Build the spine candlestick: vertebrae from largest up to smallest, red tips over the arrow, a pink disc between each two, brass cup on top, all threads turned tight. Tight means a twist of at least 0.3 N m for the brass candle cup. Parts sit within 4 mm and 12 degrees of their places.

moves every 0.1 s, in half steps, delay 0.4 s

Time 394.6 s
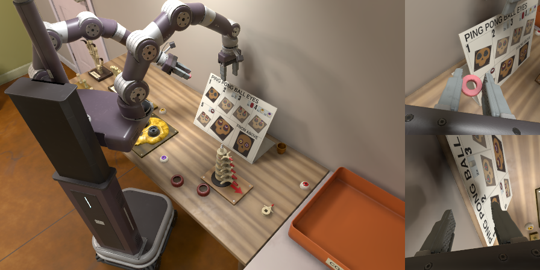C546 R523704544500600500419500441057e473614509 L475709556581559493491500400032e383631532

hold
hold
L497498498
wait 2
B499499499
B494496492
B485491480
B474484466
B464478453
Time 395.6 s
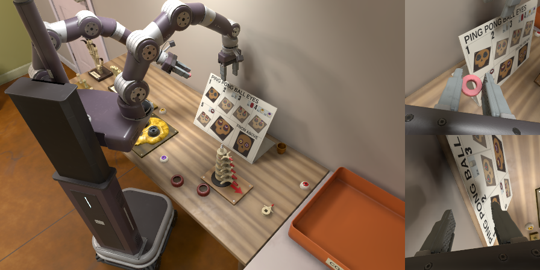C546 R523704544500600500419500441057e473614509 L475708555581559493492500400032e383630532

B456473441
B450470433
B446468428
B444468427
B446469429
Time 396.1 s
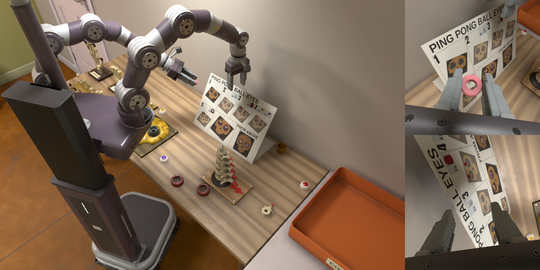C546 R532704519500600499414500449057e479613488 L485708535580558485482500402032e392629519

B450471434
B456474441
B464478452
B474484464
B484490478
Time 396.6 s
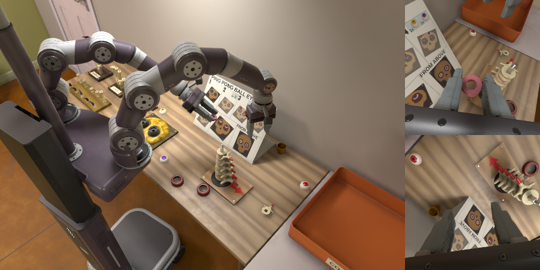C546 R545704444499600500404499473057e486614429 L504708471573559465457500410032e409629482

hold
hold
R500500504500500500500
R500500500
L497498493500500500500
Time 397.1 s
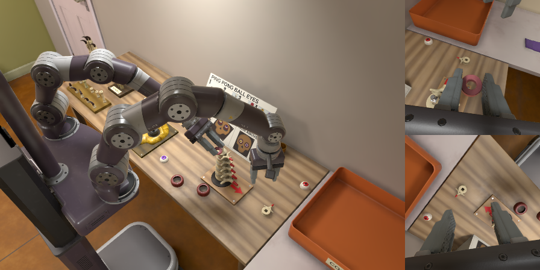C546 R543704397500600501401500489057e482614393 L507708431567559454443501418032e415630457

hold
hold
hold
hold
hold
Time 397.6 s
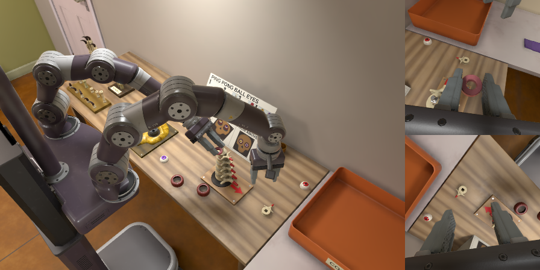C546 R543704398500600500401500489057e482614392 L507708432566559454443500418032e416630457

L500502514
L505506534
L511512554
L514514565
L512512557
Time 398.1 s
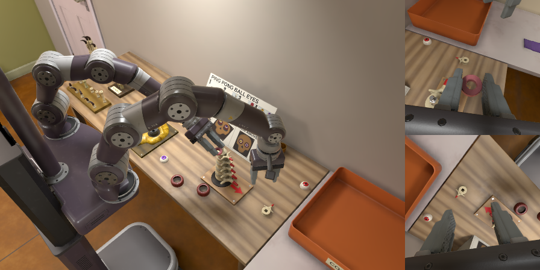C546 R543704398500600500401500489057e482614392 L507708431566559454443500418032e416630457

L506508539
L503512518503500499500
L498520503
L497522501
L497520501
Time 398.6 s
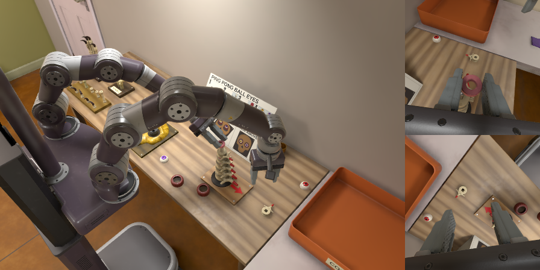C546 R543704398500600500401500489057e482614392 L511712444566558453443499418032e419634464

L497512501
hold
hold
hold
L496508500
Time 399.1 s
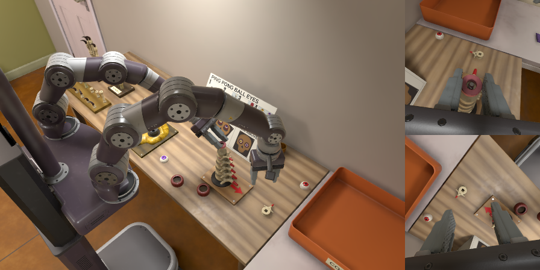C546 R543704397500600501401500489057e482614392 L511717447566559454443500418032e421638465

L497520501
L497522501
L494522501
L497516501
L497512501
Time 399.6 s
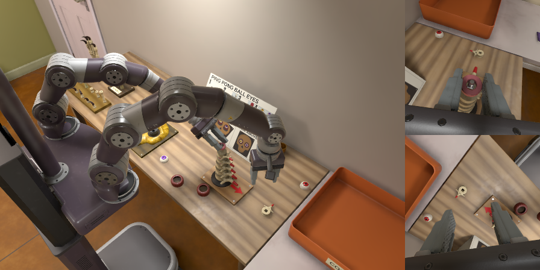C546 R543704397500600501401500489057e482614392 L511719447566559454443500418032e421639465

L494506501
L494502501500500500514
hold
hold
hold
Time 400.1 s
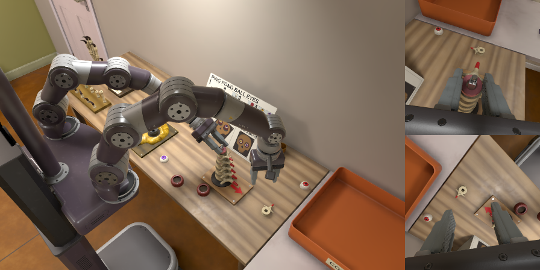C546 R543704397500600501401500489057e482614392 L511724447566559454443500418032e423643466

hold
hold
L486486508
L473472516
L460460527500498500500
L456458534499496502500
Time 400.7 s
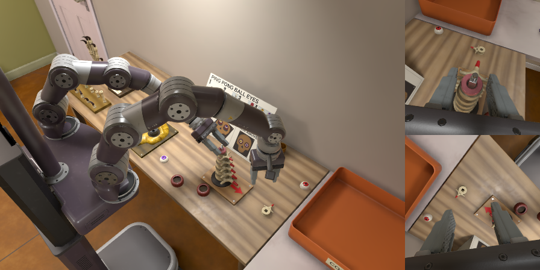C546 R543704398500600500401500489057e482614392 L511724447566559454443500418046e423643466

L469472539501488506500
L488490542504480509500
L505502545504470509500
L513506548504464509500
L517506548503462507500
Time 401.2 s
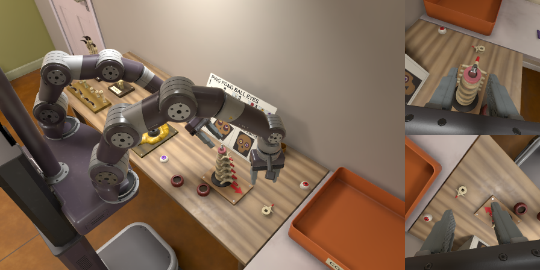C546 R543704398500600501401500489057e482614392 L504717452567559455444500417046e417635468

L520504548505462503500
L518502547504460500500
L515500547503460499500
L514498546501460498500
L511496547501460498500
